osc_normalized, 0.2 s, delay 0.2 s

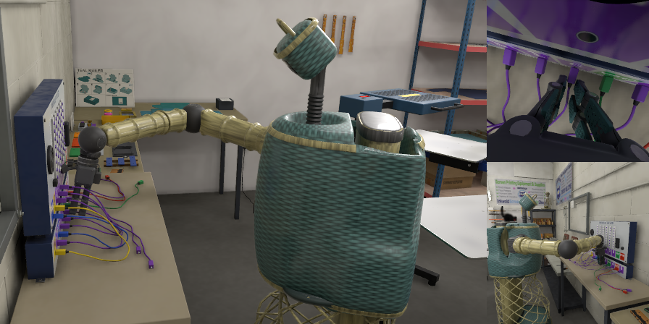R 776 -4 55, 15 20 -97, 40 -91 -12, 16. Base. Camera 46 1353 694, 14 -95 -30, -99 -16 5

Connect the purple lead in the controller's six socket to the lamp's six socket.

[-0.010, -0.005, 0.019, -0.002, -0.006, -0.007, 0.58, 0.000, 0.000, 0.000]
